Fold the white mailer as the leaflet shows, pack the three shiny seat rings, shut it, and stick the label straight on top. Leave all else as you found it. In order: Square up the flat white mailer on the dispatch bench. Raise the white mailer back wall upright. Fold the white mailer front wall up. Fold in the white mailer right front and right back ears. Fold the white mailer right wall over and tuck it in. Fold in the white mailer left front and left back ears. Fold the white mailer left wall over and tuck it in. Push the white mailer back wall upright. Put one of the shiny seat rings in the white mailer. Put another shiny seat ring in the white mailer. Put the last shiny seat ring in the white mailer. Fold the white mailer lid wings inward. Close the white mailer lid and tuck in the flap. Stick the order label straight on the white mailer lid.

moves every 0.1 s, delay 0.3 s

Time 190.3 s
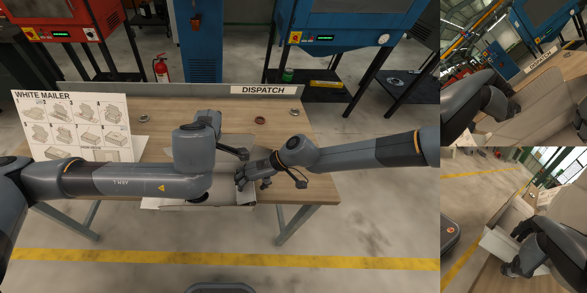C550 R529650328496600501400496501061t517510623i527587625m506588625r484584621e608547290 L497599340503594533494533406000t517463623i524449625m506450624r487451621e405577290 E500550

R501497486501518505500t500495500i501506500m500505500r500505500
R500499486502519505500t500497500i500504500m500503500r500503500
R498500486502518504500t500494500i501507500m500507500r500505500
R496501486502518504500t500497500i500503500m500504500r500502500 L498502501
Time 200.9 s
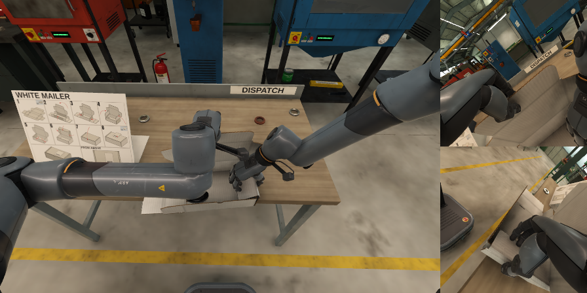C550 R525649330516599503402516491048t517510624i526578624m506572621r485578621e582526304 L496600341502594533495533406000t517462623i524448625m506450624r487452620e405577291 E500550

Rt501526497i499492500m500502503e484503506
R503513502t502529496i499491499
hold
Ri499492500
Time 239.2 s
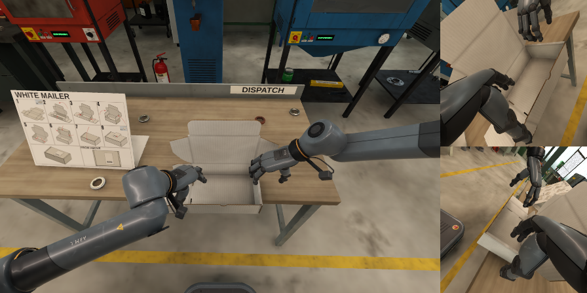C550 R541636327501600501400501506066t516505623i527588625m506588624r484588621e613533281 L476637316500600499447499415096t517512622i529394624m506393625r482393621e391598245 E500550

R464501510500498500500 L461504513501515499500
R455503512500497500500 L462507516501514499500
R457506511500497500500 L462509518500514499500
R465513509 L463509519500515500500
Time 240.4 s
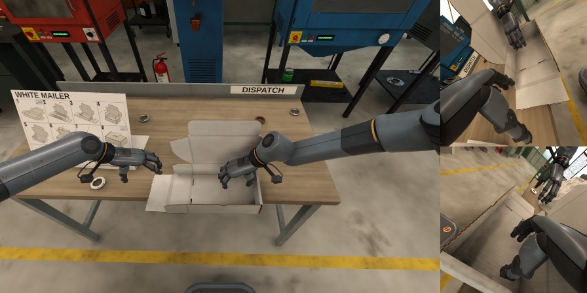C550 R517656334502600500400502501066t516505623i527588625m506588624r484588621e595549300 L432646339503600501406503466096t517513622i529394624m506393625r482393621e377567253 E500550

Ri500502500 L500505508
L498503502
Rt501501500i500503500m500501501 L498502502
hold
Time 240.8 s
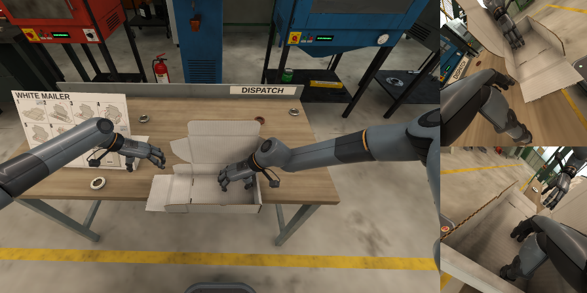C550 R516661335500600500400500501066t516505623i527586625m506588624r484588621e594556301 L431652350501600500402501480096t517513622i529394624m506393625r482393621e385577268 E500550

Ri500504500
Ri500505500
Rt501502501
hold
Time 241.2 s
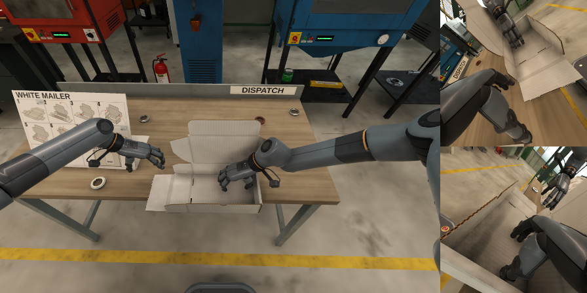C550 R516661335500600500400500501066t516504623i527586624m506587624r484588621e594556301 L431652350500600500402500480096t517513622i529394624m506393625r482393621e385577268 E500550

Ri501506501
Rt501502501
Rm500502501
Rt501502500i501507500m500502501
Rt501500500i501505500m500501501
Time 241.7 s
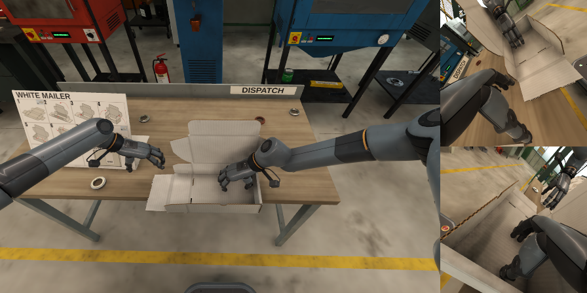C550 R516661335500600501400500501066t516505624i527586624m506587624r484588621e594556301 L431652350500600500402500480096t517513622i529394624m506393625r482393621e385577268 E500550

Rt501503500i500501500m500499500
Rt501508500i500497500m500498500
Rt501507500
Rt501506500i500498500
Rt500505500i500499500m500499500
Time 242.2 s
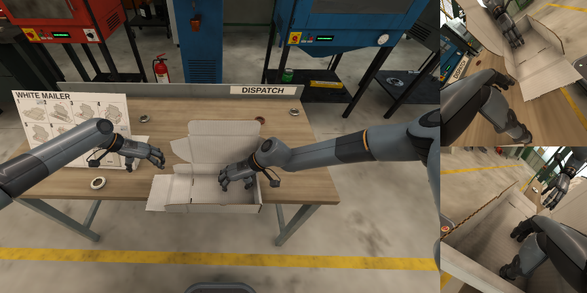C550 R516661335500600500400500500065t517505624i527586625m506588625r484588621e594556301 L431652350500600500402500480096t517513622i529394624m506393625r482393621e385577268 E500550

Rt500504500i500501500
Rm500501500 L501501503
Rt501503500
L502502502
Ri500502500 L504504500
L506504504500499500500
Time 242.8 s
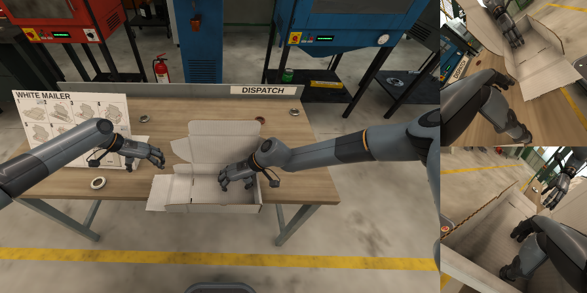C550 R516661335500600500400500501066t516504623i527585625m506587624r484588621e594556301 L431652350500600500402500480096t517513622i529394624m506393625r482393621e385577268 E500550

L507503514500497500500
Rt500502501 L512501520499496500500
L521499520499495500500
L530500514
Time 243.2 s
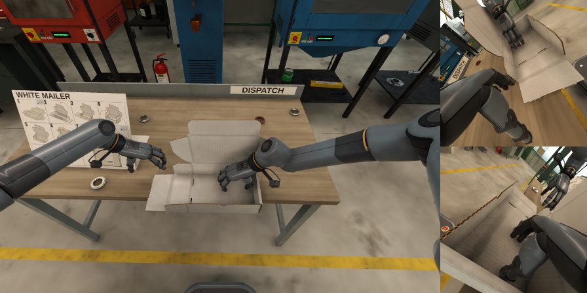C550 R516661335500600500400500501066t516504623i527586624m506587624r484588621e594556301 L432652350500600500402500479096t517513622i529394624m506393625r482393621e386578268 E500550

L536503504e507503508
L530506497500502500500
L516507494
L504508486500503500500
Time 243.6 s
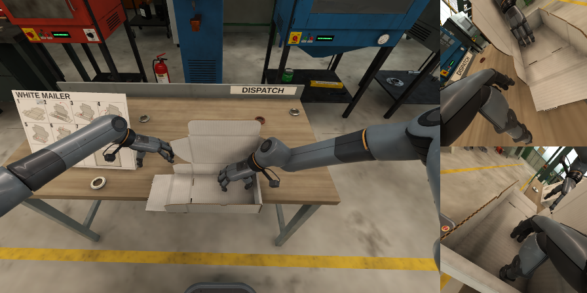C550 R516661334500600500400500501066t516504624i527585624m506587624r484588621e594556301 L441652357500600500404500473096t517513622i529394624m506393625r482393621e390580273 E500550

L500507473500504500500
L502507467500506500500
L507508468500508500500
L514507475499509500500i500499500
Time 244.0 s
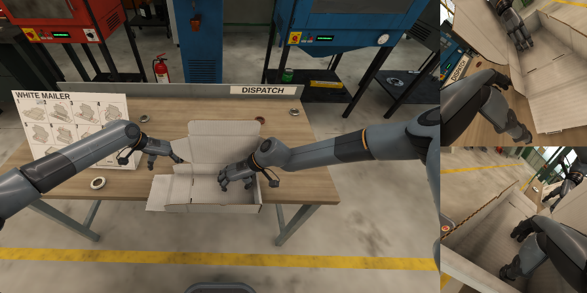C550 R516661334500600500400500501066t516504624i527586624m506587624r484588621e594556301 L449654353500600500403500476096t517513622i529394624m506393625r482393621e390581273 E500550

L520504482499509500500
L528502489499510500500
L535502497499510500500
L538501504500508500500
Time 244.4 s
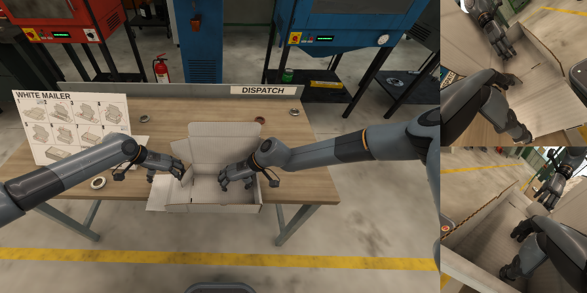C550 R516661335500600500400500501066t516504624i527585624m506587624r484588621e594556301 L452656339500600500401500486096t517513622i529395624m506393625r482393621e387581266 E500550

L538501510e518508520
L528501511r500498499
L513501507r500498499
L495501501
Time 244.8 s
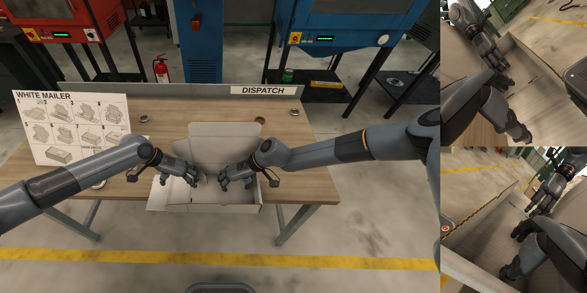C550 R516661335500600500400500501066t516504624i527585624m506587624r484588621e594556301 L465657336500600500400500500096t517513622i529395624m506393625r482395622e391584271 E500550

L478501496
L465501495
L457500498
L454499499
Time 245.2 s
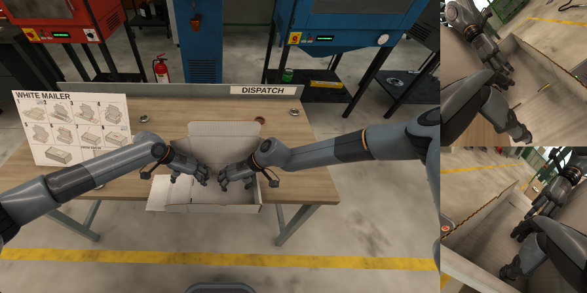C550 R516661335500600500400500501066t516504624i527586624m506587624r484588621e594556301 L472657338500600501400500501096t517513622i529395624m506393625r482393621e394585275 E500550

L453499496
L455497488499500503500r500501500
L459493479499500507500
L470493479499500508500
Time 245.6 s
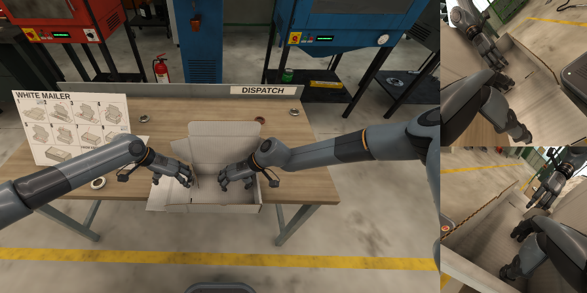C550 R516661335500600500400500501066t516504624i527586624m506587624r484588621e594556301 L455656336500600501400500500096t517513622i529395624m506393625r482392621e387581267 E500550

L486497490
L497500500
hold
hold
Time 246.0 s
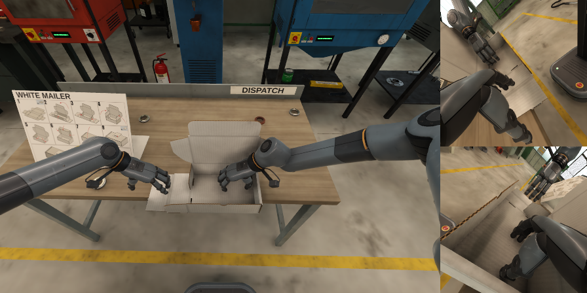C550 R516661335500600500400500501066t516504624i527585624m506587624r484588621e594556301 L438653328493600500400493500096t517513622i529395624m506393625r482393621e380572258 E500550

hold
hold
L501502504
L500503504
hold
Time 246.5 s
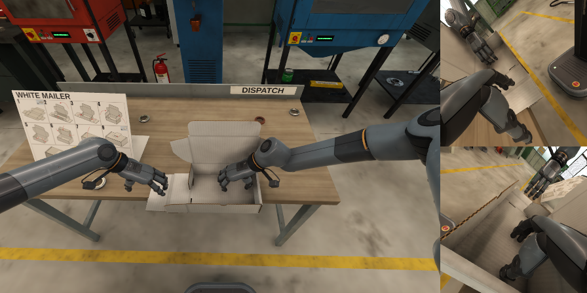C550 R516661335500600500400500501066t516504624i527585624m506587624r484588621e594556301 L437653327492600500400492500096t517513622i529395624m506393625r482393621e379571258 E500550

hold
hold
hold
hold
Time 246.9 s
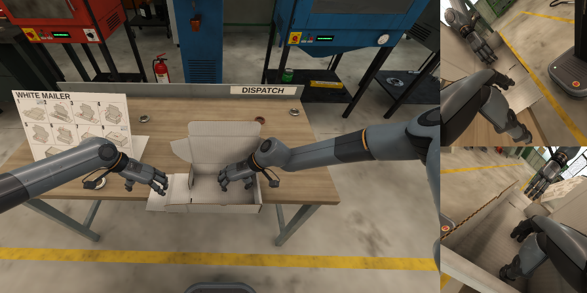C550 R516661335500600500400500501066t516504624i527585624m506587624r484588621e594556301 L437653327492600500400492500096t517513622i529395624m506393625r482393621e379571258 E500550

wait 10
L494501485e493486490
L489501467
L490500457
L495498456
L499497458
L502497460499501501500
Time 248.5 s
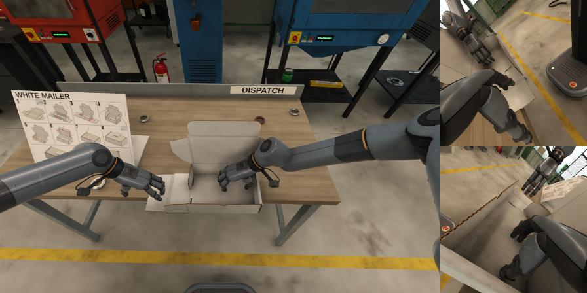C550 R516661334500600500400500501066t516504624i527585624m506587624r484588621e594555301 L434653320492600500400492500096t517513622i529395624m506393625r482393621e376566253 E500550

L512497469
L523498481
L533502495
L535505505
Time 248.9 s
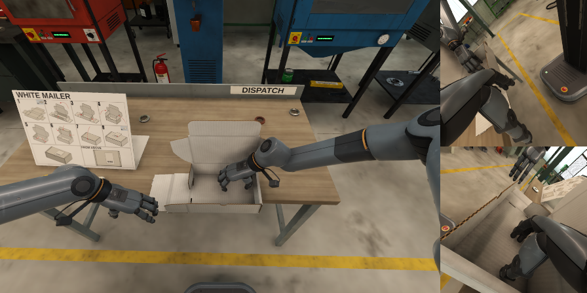C550 R516661335500600500400500501066t516504624i527585624m506587624r484588621e594556301 L433652301491600500400491500096t517513622i529395624m506393625r482393621e373552244 E500550

L524506510
L510507514
L503507527
L502506538500499499500
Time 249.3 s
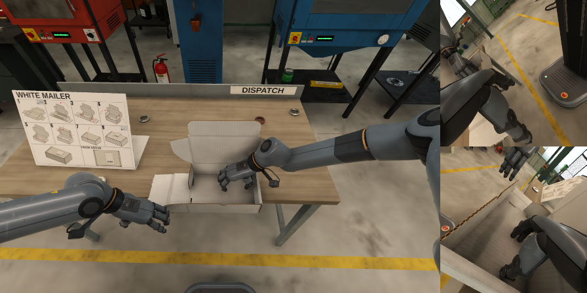C550 R516661335500600500400500501066t516504624i527585624m506587624r484588621e594556301 L447652297491600500400491501096t517513622i529395624m506393625r482393621e374560245 E500550

L506506540
L512507537500500500500
L519505532r500499500
L525502527
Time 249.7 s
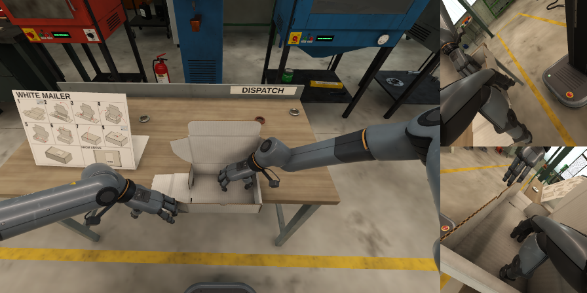C550 R516661335500600501400500501066t516504624i527586624m506587624r484588621e594556301 L448654306491600500400491501096t517513622i529395624m506393625r482393621e376567249 E500550

L533501518
L538501509
L538501500
L534501494
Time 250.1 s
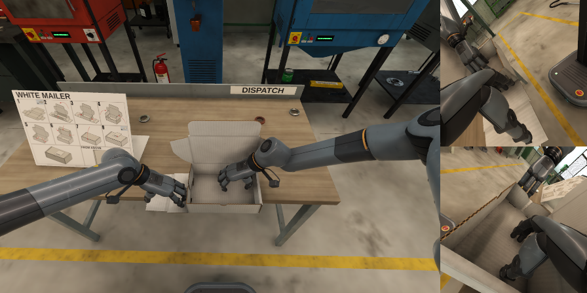C550 R516661335500600500400500501066t516504624i527585624m506587624r484588621e594556301 L457656320491600500400491501096t517513622i529395624m506393625r482393621e384579261 E500550

L520501495i500496498
L504501500
L487502505i500496498
L472502509
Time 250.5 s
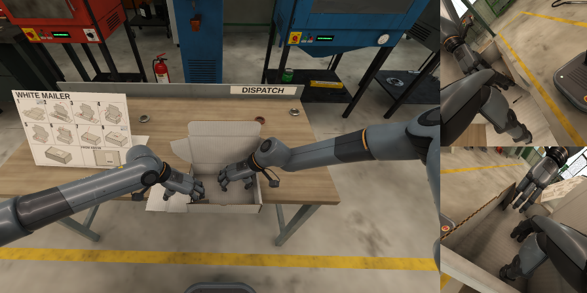C550 R516661334500600500400500501066t516504624i527585624m506587624r484588621e594556301 L471656319491600500400491501096t517513622i529396624m506393625r482393621e388585265 E500550

L460500507i501494498e484479489
L458499502e483476486
L472500501i500497499
Li500501500
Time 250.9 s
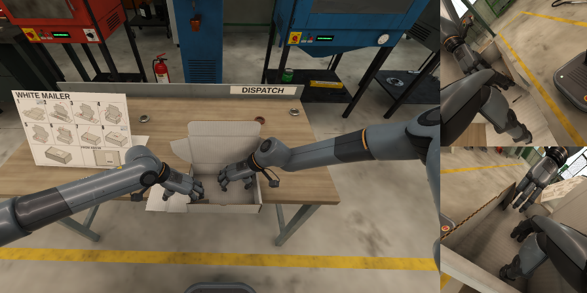C550 R516661335500600500400500501066t516504624i527586624m506587624r484588621e594556301 L467656320491600500400491501096t517513622i529396624m506393625r482393621e386583263 E500550

Li500502501
hold
L501501502
hold
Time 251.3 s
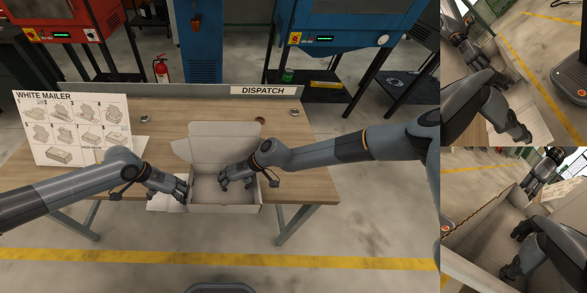C550 R516661335500600500400500501066t516504624i527585624m506587624r484588621e594556301 L455655320491600500400491501096t517513622i529393623m506393625r482393621e382577260 E500550

hold
hold
hold
hold
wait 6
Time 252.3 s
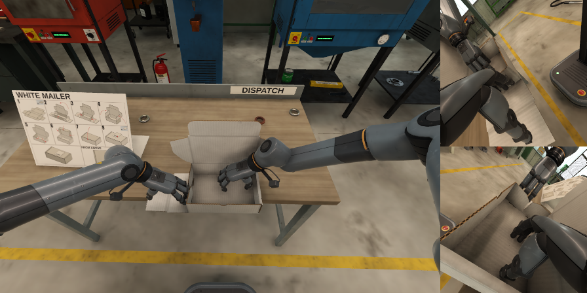C550 R516661335500600500400500501066t516504624i527585624m506587624r484588621e594556301 L456655320491600500400491501096t517513622i529394623m506393625r482393621e382577260 E500550

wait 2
L479503498499500493500
L459505495499500486500
L449508493500500484500
L451511493500500484500
L453515494500500484500
L456518494499500484500
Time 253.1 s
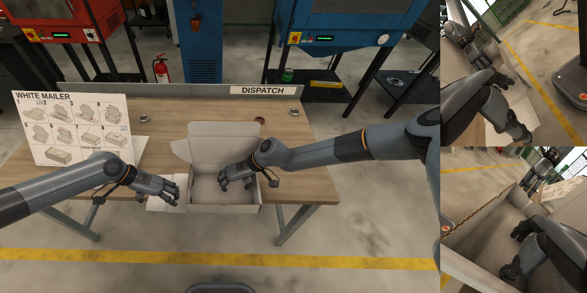C550 R516661335500600500400500501066t516505624i527586624m506587624r484588621e593556301 L445656318504600500400504501096t517512622i529394623m506393624r482393621e379573255 E500550

L459522495499500485500
L462527496499500485500
L470535498499500486500
L481539499499500488500
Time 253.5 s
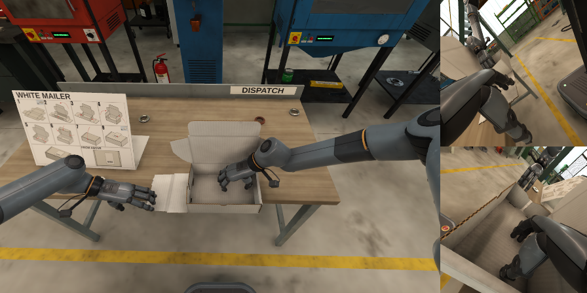C550 R516661335500600500400500501066t516504624i527585624m506587624r484588621e594556301 L424663314531595500405531500096t517512622i529394623m506393624r482393621e379578246 E500550

L502529500500500492500
L519515501500500496500
L528503502e500501498
L529494502e494494495
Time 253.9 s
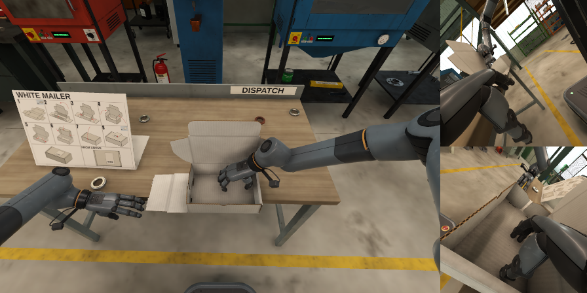C550 R516661335500600500400500501066t516504624i527585624m506587624r484588621e594556301 L416676313547588500412547500096t517513622i529394623m506393624r482393621e385589250 E500550

L521480502
L513468502
L511460503500500502500
L516459503500502504500m500499500
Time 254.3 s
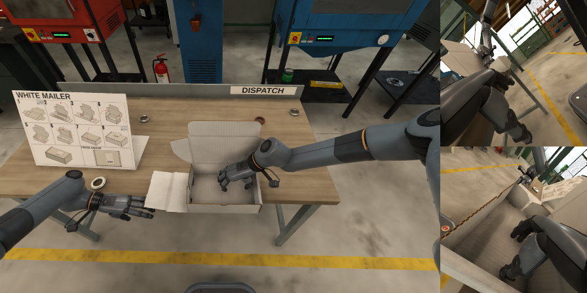C550 R516661335500600500400500501066t516504624i527585624m506587624r484588621e594556301 L428675313549587500413549500096t517513622i529394623m506393625r482393621e387591250 E500550

L518466506500508505500
L518475511500513506500t500499501i500502501m500501500r500502500e497487519
L518482518500512506500
L517486523500508505500t500496502i500502501m500502500r500503500
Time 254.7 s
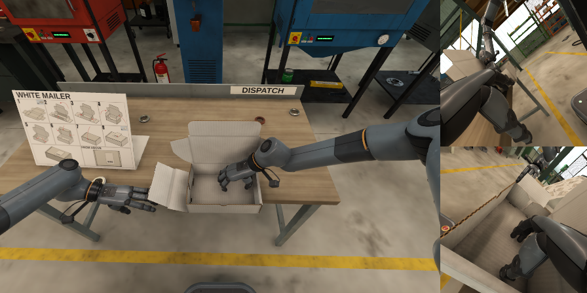C550 R516661335500600500400500501066t516504624i527585624m506587624r484588621e594556301 L433658313545590499411545503096t517513622i529394623m506393625r482393621e380582245 E500550

L518487526500504503500t500494502i501500500m500499500r500504500
L519486528500500502500t500487503i500503501m500501500r500504500
L522486527500497501500t500479503i500507502m500504500
L526486523500494501500t500479502i500509502
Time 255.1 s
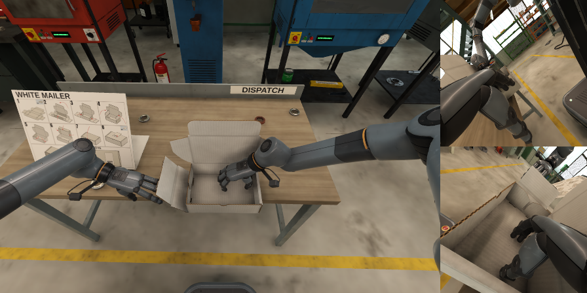C550 R516661335500600500400500501066t516504624i527585624m506587624r484588621e594555301 L440650320537593494409537517096t517511623i529395624m506395625r482396621e380578253 E500550

L530486512500489501500t500476500i499512503m500506501r500502500
L533485502500486502500t500484498m500505500r500503500e492488492
L532482498500490503500t501487498i500506501m500505500r500503500e493486497
L532482499500496503500t501489497i500506500m500511499r500504500e498490505
